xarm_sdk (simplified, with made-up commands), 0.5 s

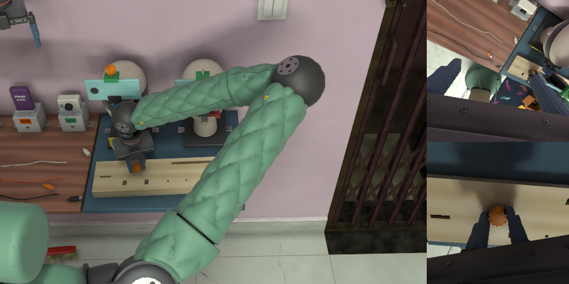R 614 -290 49, 0 1 -100, 8 -100 -1, 27. L 771 -43 436, 0 0 -100, 0 -100 0, 110. Camera -385 -261 1184, 66 -18 -73, -27 -96 -1
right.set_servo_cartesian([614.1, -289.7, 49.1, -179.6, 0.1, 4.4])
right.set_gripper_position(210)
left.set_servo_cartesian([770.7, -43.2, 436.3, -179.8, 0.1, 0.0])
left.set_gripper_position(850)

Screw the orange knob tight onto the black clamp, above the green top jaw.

right.set_servo_cartesian([606.4, -303.8, 104.3, -179.6, 0.1, 4.4])
right.set_gripper_position(0)
left.set_servo_cartesian([771.0, -43.2, 436.1, -179.8, 0.2, 0.0])
